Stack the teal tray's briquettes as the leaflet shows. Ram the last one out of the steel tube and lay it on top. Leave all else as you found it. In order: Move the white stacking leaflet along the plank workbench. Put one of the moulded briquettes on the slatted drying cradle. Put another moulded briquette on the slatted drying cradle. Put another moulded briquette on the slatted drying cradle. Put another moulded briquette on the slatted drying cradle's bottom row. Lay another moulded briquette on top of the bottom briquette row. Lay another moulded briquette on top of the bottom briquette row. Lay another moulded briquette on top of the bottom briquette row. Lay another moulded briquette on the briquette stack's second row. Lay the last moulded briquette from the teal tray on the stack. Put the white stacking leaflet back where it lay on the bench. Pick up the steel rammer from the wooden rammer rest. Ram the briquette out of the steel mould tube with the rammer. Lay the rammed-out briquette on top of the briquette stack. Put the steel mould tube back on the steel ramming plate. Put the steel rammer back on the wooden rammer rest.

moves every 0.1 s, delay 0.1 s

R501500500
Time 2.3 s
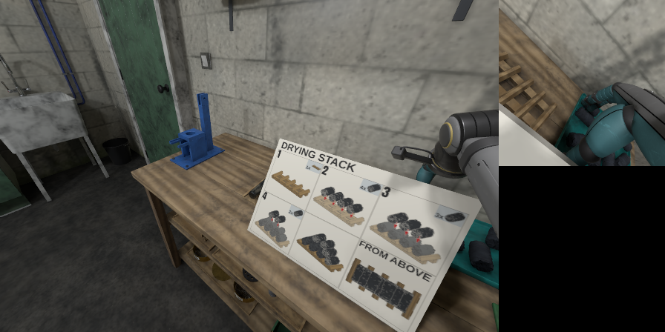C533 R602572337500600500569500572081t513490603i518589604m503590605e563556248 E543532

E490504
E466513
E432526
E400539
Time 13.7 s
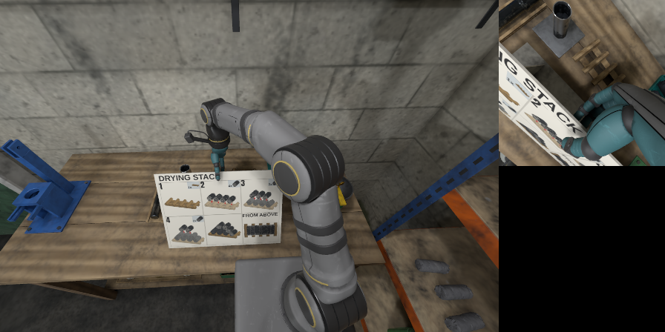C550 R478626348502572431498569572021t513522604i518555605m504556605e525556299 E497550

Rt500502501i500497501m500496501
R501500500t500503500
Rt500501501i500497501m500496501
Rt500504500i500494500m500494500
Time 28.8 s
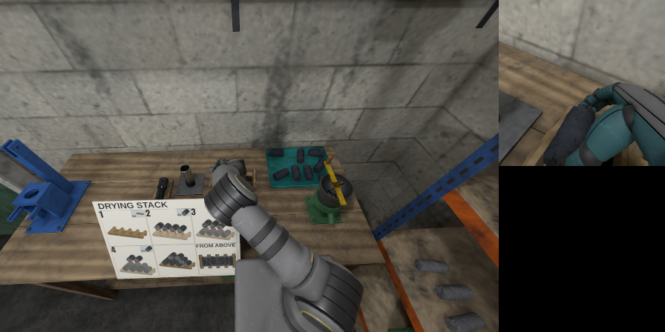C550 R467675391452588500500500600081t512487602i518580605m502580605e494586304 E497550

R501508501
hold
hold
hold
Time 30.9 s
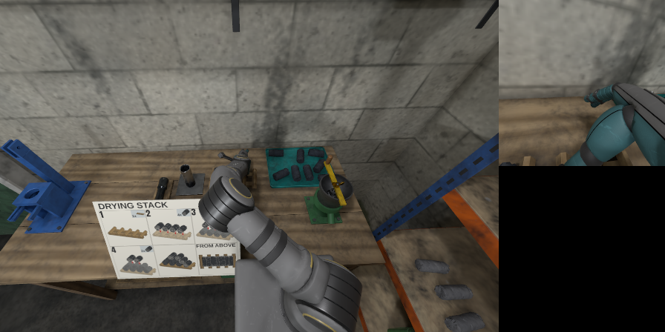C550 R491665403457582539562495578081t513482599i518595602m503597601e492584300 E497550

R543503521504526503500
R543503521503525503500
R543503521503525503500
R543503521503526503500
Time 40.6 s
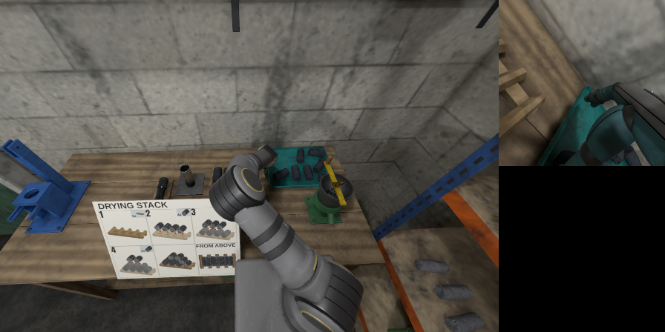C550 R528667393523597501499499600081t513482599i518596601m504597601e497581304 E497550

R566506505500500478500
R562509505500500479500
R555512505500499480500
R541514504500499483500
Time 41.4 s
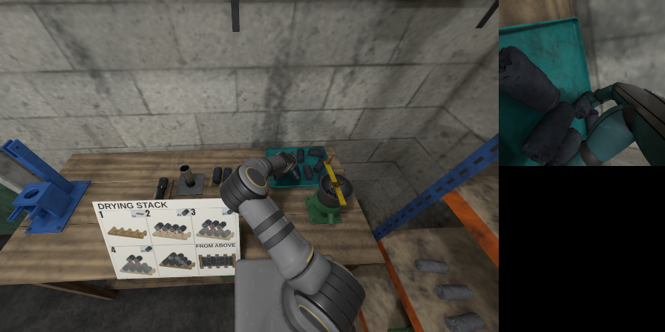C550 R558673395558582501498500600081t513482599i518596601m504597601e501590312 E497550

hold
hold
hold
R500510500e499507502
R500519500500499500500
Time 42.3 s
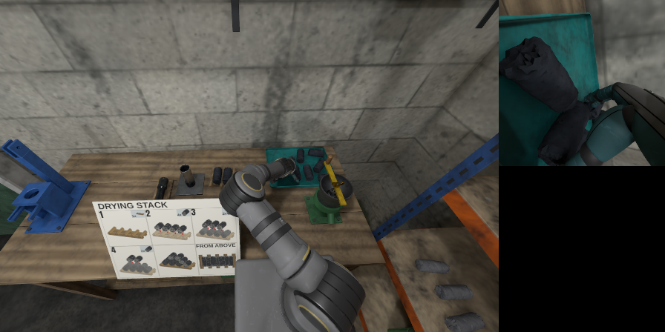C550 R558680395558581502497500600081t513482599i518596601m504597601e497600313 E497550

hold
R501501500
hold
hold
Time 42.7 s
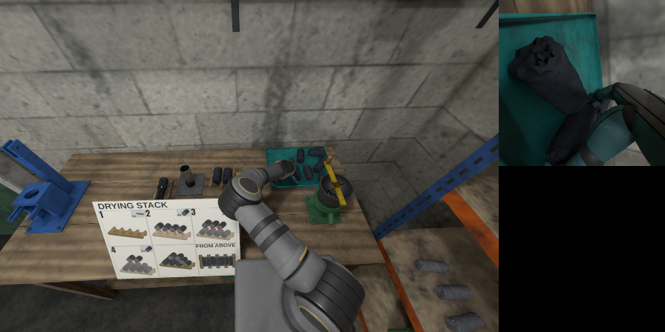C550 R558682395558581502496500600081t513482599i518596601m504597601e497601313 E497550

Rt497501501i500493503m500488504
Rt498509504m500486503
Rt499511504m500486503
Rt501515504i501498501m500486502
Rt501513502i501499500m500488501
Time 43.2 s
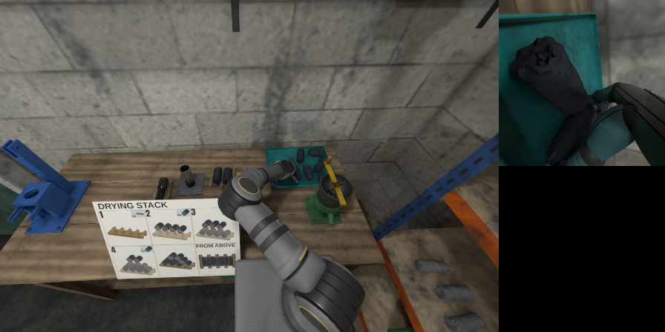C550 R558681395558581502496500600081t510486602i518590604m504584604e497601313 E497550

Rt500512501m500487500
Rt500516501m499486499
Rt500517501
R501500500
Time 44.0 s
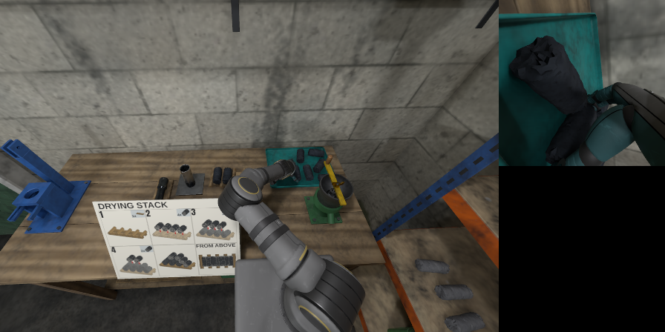C550 R558681395558581502496500600081t512492603i519591604m503583605e497600313 E497550

R498477500500500504500
R495466500500500510500
R490463499499500516500e518451497
R484465498499501522500e519454495
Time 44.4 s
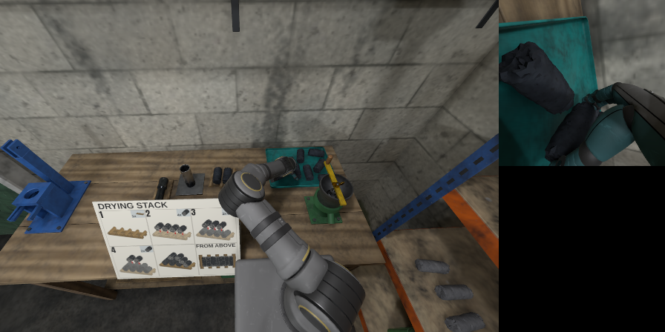C550 R557675395553585502496500600081t514493603i519592603m504584605e500590312 E497550

R478470497499501524500
R470477496499501525500
R464484496499501526500
R457491496499501526500
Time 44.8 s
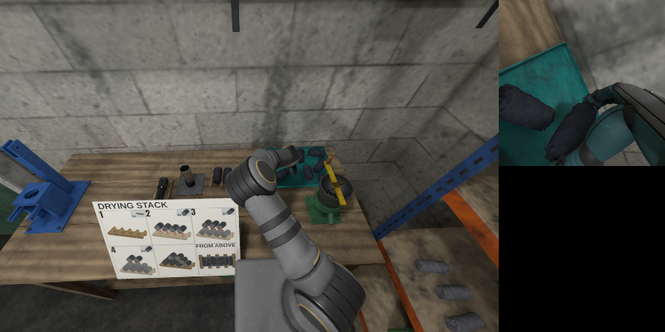C550 R548666394530596501497499600081t514494603i519592603m504584605e505578310 E497550

R453495496499500526500
R450498495499500526500
R449500495499500526500
R448501495499501526500e503494498
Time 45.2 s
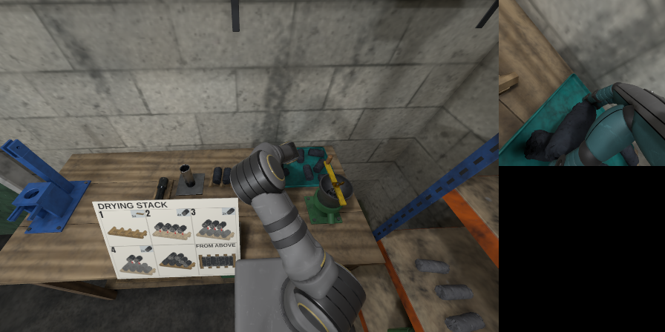C550 R532664393501600501498499600081t514494603i519592603m504585605e508573308 E497550

R448501495499501525500e501497499
R447501495499501525500e500499499
R446502494499500525500e500500500
R446504494499500526500e500504503
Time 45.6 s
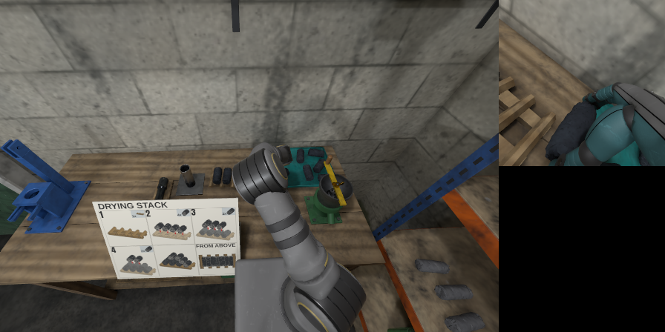C550 R514665391474596500499500600081t514495604i519593603m504585605e508572308 E497550

R448507495500500526500e499508506
R457512496500501525500e499514510
R466517497500501523500
R479520497499501519500
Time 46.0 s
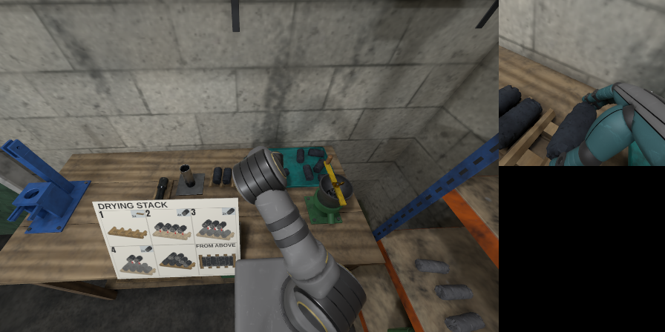C550 R497667390448585500500500600081t514496604i520593603m503586605e508576310 E497550

R488520498500500513500
R495514499500500508500
hold
R500502500
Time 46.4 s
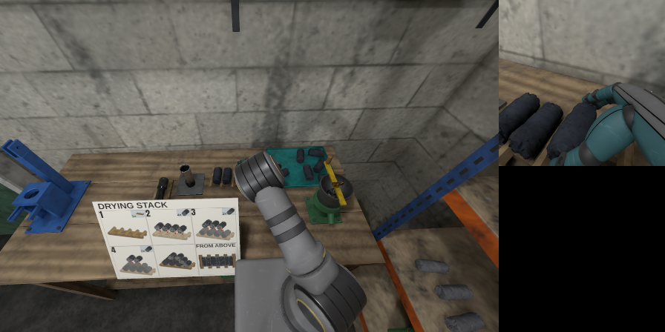C550 R492673389436577500500500600081t514496604i520592603m503586605e508581314 E497550

hold
hold
R501504499
R500508497
R500510496
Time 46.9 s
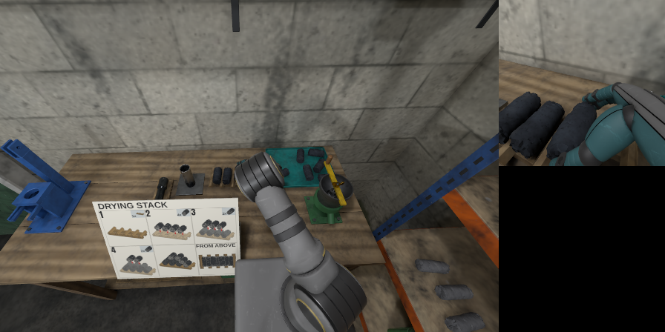C550 R492674389436576500500500600081t514496604i520592603m503586605e508582314 E497550

R500509496
R501506497
hold
hold
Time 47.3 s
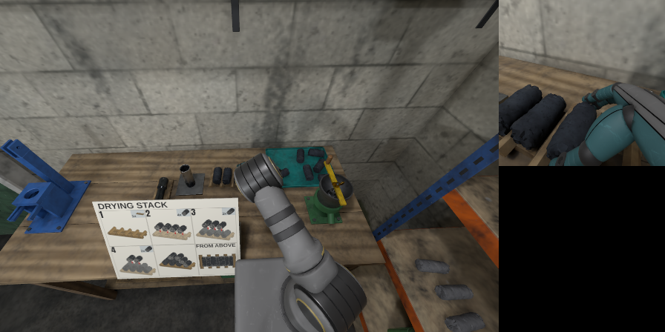C550 R492677388436576500500500600081t514496604i520592603m503586605e508583314 E497550

hold
R500501500t498509500i500496501m501486500
R500502500t499503500i500499500m500495500
Rt500499500i500501500m500501500
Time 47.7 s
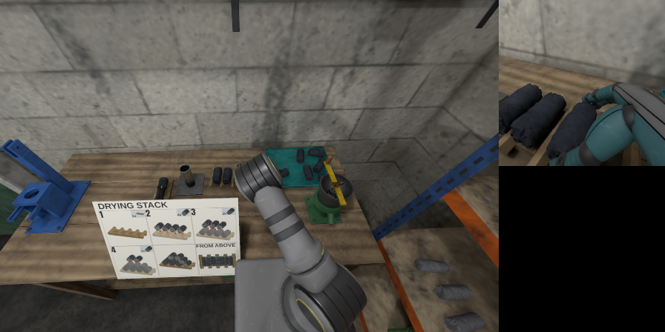C550 R492677388436576500500499600081t514496604i521593603m503587605e508583315 E497550

R501500500499501499500t500499500i499501499
R502491500499502499500t500499500i499503498m500502500
R504480500499505500500t500499500m500502500
R509473500500511500500t501495499i499508495m500506498e498477485
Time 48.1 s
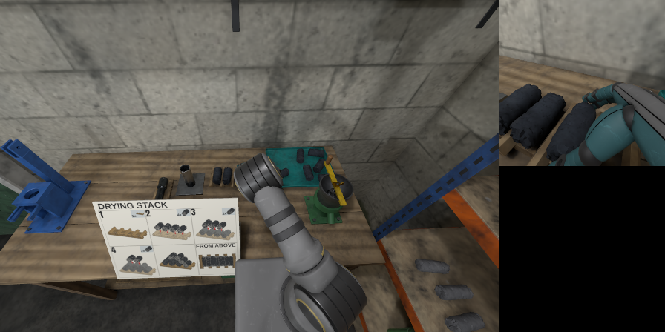C550 R492675388436577501502500600081t513493604i520593603m503589605e508581313 E497550

R514472500500517500500t500487495i499512492m500510494e497475481
R521476500500522500500t500489496i499510494m500508496e496477480
R528481501499524500500i499505497m500503498e497481482
R536488502499525500500i499500499
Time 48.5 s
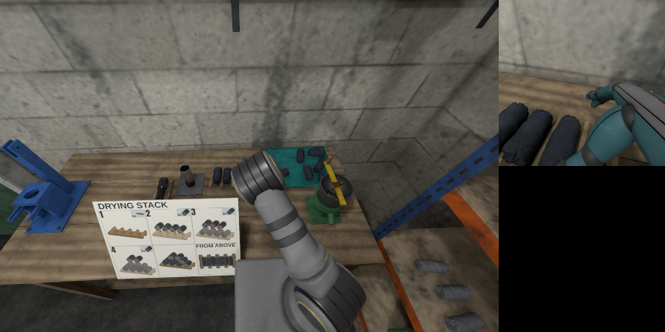C550 R498667389438577515523500597081t513482600i519601599m503598601e507573308 E497550

R542493503499525499500t499500499i499498500
R546499503500525499500i500499500
R548501504500525499500
R549504503500525499500
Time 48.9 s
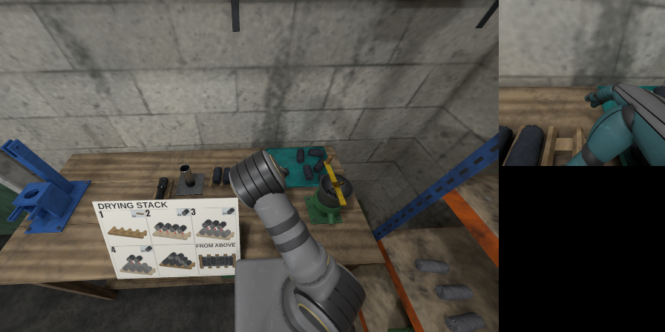C550 R512665390444577531549500587081t513482599i518596601m503597601e507571305 E497550

R550505504500526500500e492508501
R553506504500526500500i500503498e493512505
R556507505500525499500e494514508
R552509504500524499500e494516508
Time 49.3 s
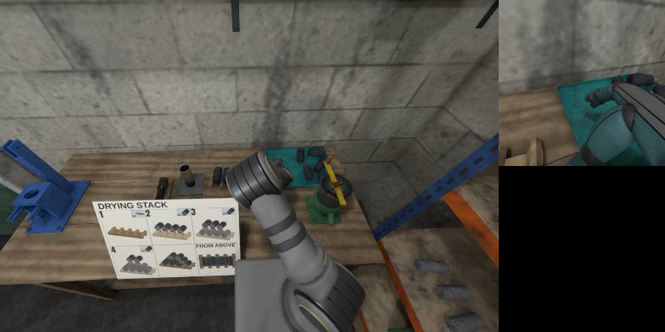C550 R529667392455577545571501570081t512482599i518596601m503597601e505574307 E497550

R544510504500523499500
R530512502500519500500
R519512502500514500500
R510509501500509500500
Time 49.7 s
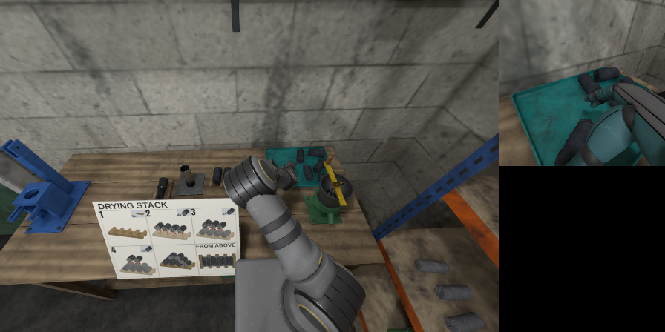C550 R541671393467578554585500552081t512482599i518596601m503597601e503580309 E497550

R505505501
R502502500
hold
hold
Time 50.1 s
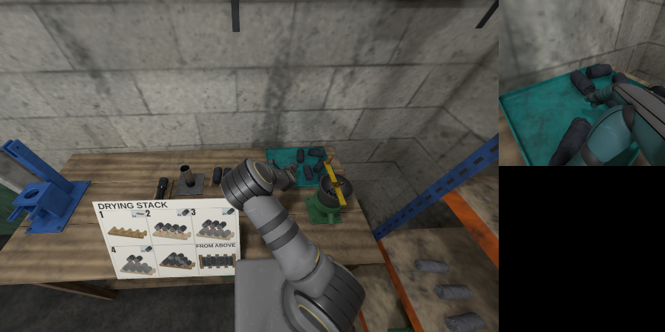C550 R542672393469578555587500549081t512482599i518596601m503597601e502582309 E497550

R501510500500499500500
R501519500
R501525500i500503498
R500523501500499500500i500503498
R500515501
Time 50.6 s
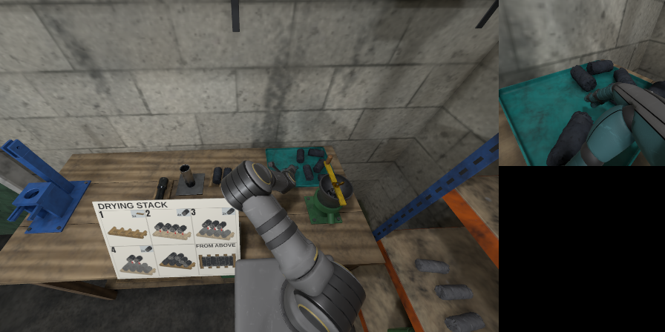C550 R542678393469578555587500550081t512482599i518596601m503597601e501587311 E497550

R500508500
hold
hold
Ri500504497
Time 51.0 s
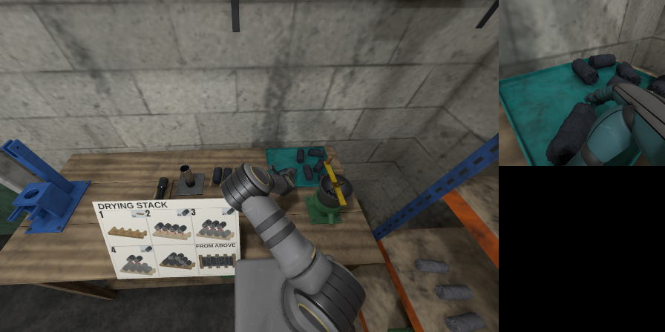C550 R542681393468578554586500550081t512482599i518596601m503597601e501589312 E497550

R501500500i500504497
Rt497500500i501502499m500488503
Rt498508504i500493503m500485503
Rt499511505i501492504m500486503
Ri500493503m500487502
Rt500508502i501496501m500488501
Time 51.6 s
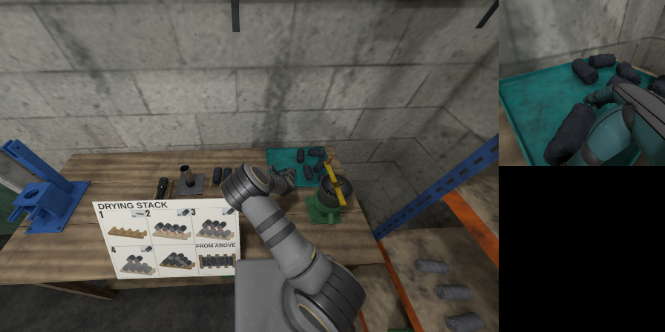C550 R542681393468578554586500550081t511487602i518590604m503584604e501589312 E497550

Ri501496501m500487500
Ri501496501
Ri500493501
Rt498504501i499490502m500487500
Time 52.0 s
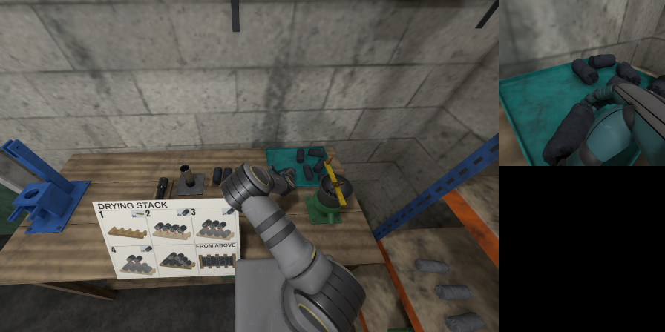C550 R542681393468578555586500550081t511489602i519585605m503582605e501589312 E497550

hold
hold
R499489500500498500500
R498478500500496500500
R495469500500489500500e513470495
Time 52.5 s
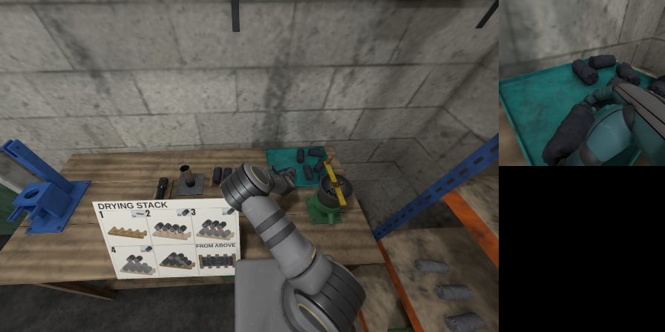C550 R542678393468578554586500552081t511487602i518584605m503581605e502586311 E497550

R493468500500483500500
R488471500500478501500
R484474499500476501500
R478479498500475501500
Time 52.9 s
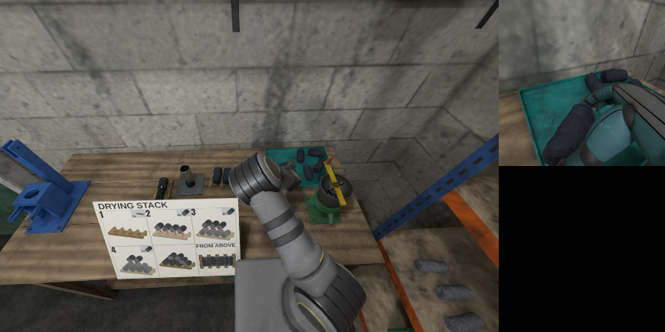C550 R538669393457578546573500568081t511487602i518584605m503581605e508576310 E497550

R473483498500474500500
R467489498500474500500e512489499
R463494497500474500500e507495500
R458499496500474501500e502500501
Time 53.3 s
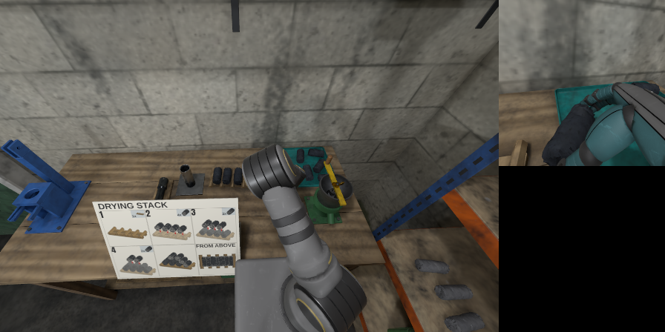C550 R528665392446578532551499586081t511487602i518584605m503581605e513571310 E497550

R454502496500474501500
R453506496500474501500
R457509497500475500500
R465513498500476500500
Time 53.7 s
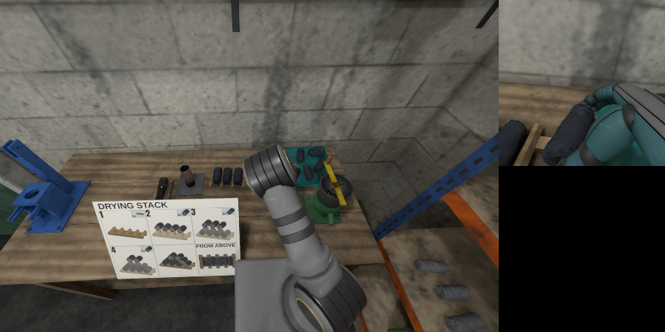C550 R512666390439578516524500597081t511487602i518584605m503581605e513573311 E497550

R474515499500477500500
R483518499499482501500e500521514
R490518499499487501500
R495513499
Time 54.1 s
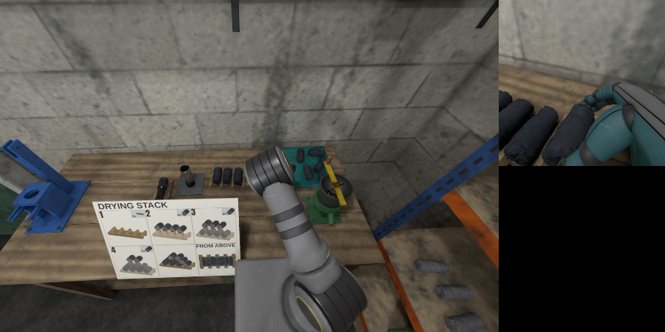C550 R505672389437578501503500600081t511487602i518584605m503581605e513579315 E497550

hold
hold
R501500500
hold
hold
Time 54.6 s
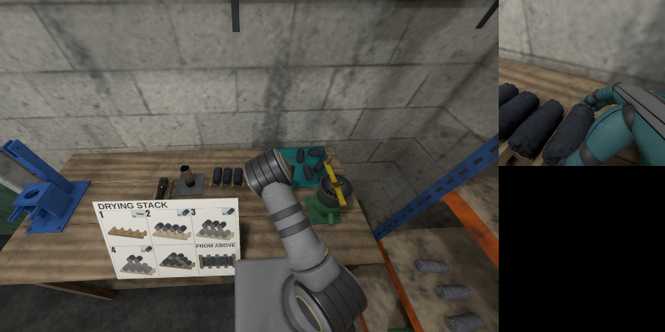C550 R505674389437577500500500600081t511487602i518584605m503581605e513581316 E497550

R501504501501500500500
R500508501
R500511501
R500510501
R501507501
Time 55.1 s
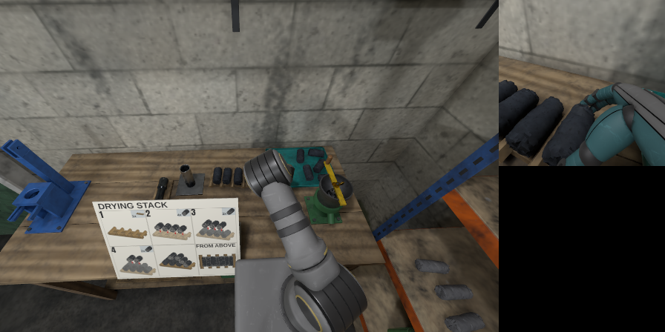C550 R504676389437577500500500600081t511487602i518584605m503581605e513583317 E497550

hold
R501501500
hold
hold
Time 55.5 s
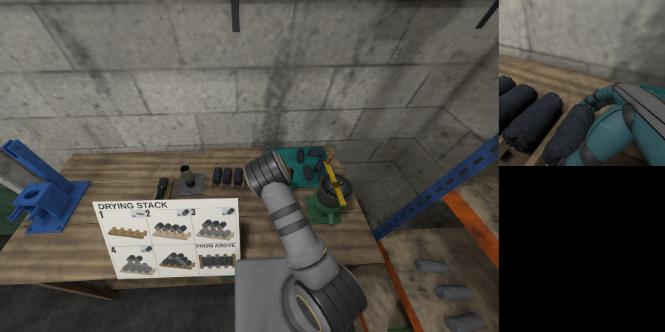C550 R504678389437577500500500600081t511487602i518584605m503581605e513584318 E497550

Rt499503501i500497501m500494500
R500500500t500499500i500499500m500499500
Rt500499499i500501500m500501500
R501499500t500499499i500502500m500502500
R502490500500500498500t500499499m500502500
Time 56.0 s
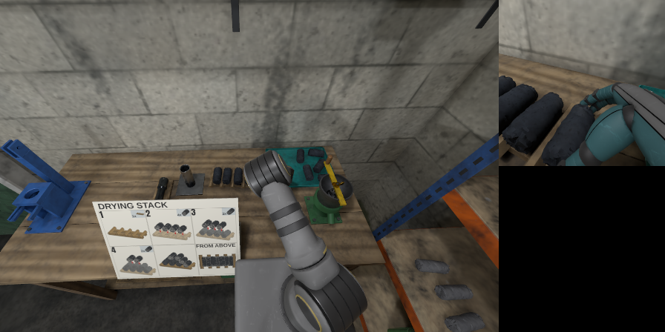C550 R504678389437577500500500600081t511485601i519586605m503583605e513584318 E497550

R504479500500500495500i500502500m500503500
R508472501500500489500t501494497i500510495m500513497
R513470501500499483500t499495497i499510495m501513496
R520474502500499479500t501498498e492477480
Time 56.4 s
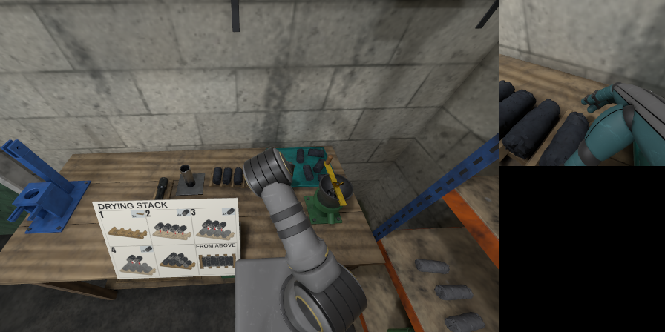C550 R506671390444583500500500600081t511480598i518592603m503593603e512577314 E497550

R528478503501499476500t498502501
R536485504501500475500t501503501i500504497
R542491505501500475500t502502501i500503497
R547497505501500475500t501501500
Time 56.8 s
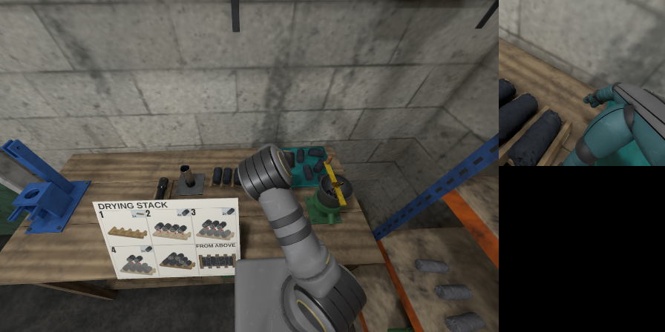C550 R518666391468595501499499600081t511482599i517594602m504597601e510572309 E497550

R548500506501499475500i500503498e495505500
R549502506500499475500t501500500i500503498e493508502
R549502505500500475500i500503498e492511503
R549503505500500475500i501503498
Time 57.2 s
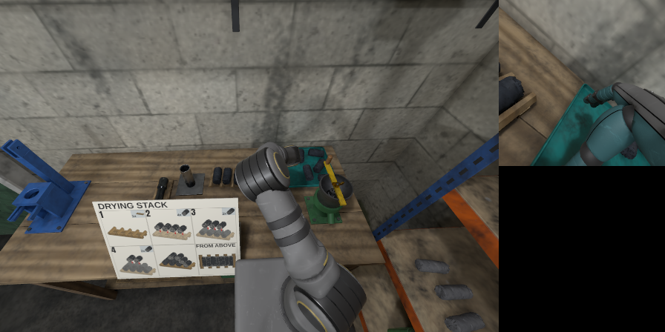C550 R534666392495600501498499600081t512482599i517593602m504597601e509574310 E497550

R549503505501500475500i501503498
R548504505501500475500i500503498
R550504505501500474500i500503497
R553505506501499475500i500503497e495523510
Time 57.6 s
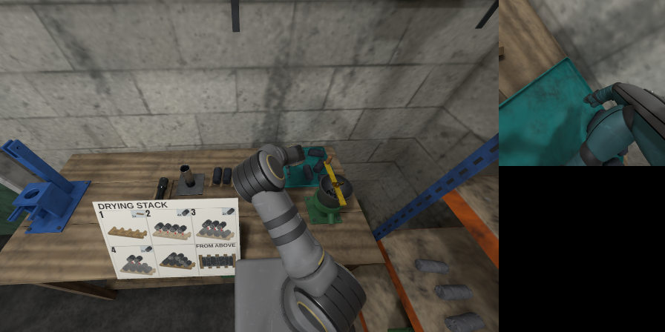C550 R550667393523597501498499600081t513482599i517593603m504597601e507579312 E497550

R557507506501499475500i500503497e496528513
R552509505501499476500i500503497e495533513
R544511504501500477500i500503497e492536510
R531512503501500481500i500503497e489536506
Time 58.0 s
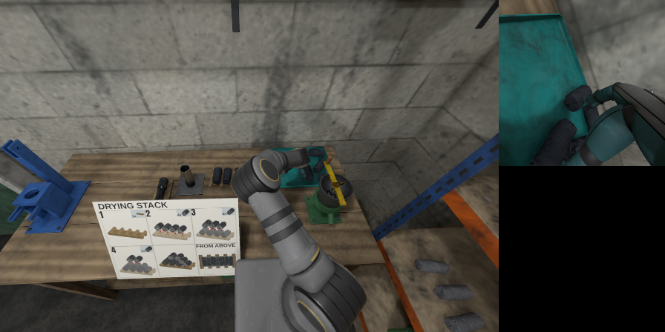C550 R568670395548588502497500600081t513482599i517593602m504597601e506588316 E497550

R520512502500500486500i501503497e490532504
R511509501500500492500i501503497e493522502
R504505501500500496500i501503497e497511501
Ri500503497
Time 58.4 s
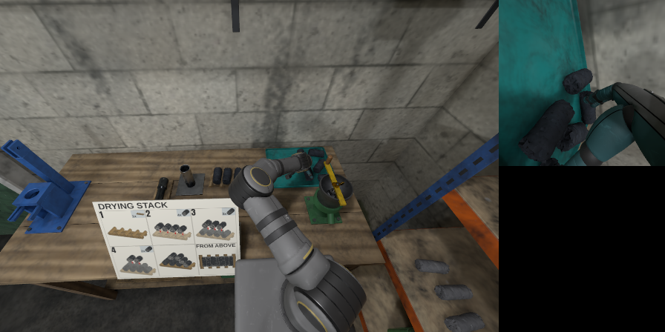C550 R573673395559581502497500600081t513482599i518593603m504597601e504596317 E497550

Ri500503497
Ri500503497
Ri500503497
R501500500i500503497
R501502500i500503497
R501511500i500503497
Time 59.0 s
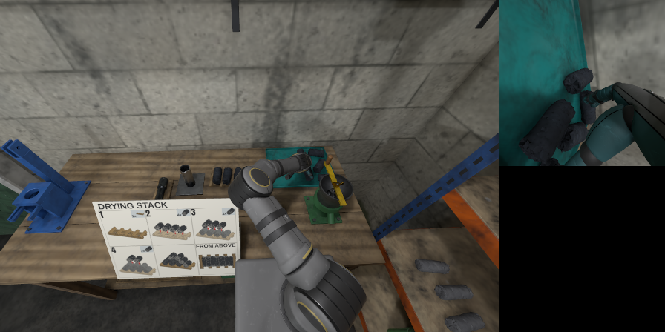C550 R573673396559581502497500600081t513482599i517593602m504597601e504596317 E497550

R501520500i500503497
R500525500i500503497
R500523500i500503497
R500516500i500503497
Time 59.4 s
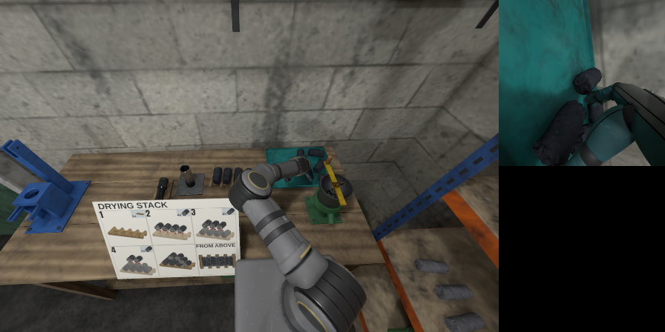C550 R573680396559581502497500600081t513482599i517593602m504597601e503602317 E497550

Ri501503497
Ri501504497
Ri501503497
Ri500503498
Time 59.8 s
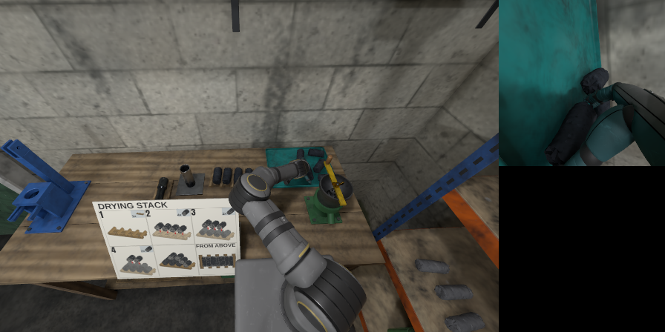C550 R573682396559581502497500600081t513482599i518594602m504597601e503604318 E497550

Ri500503498
Rt496500500i500497501m500487503
Rt497508504i501495502m500485503
Rt498510504m500485502
Rt501511504m500487501
Rt501512503i501504498m500490501
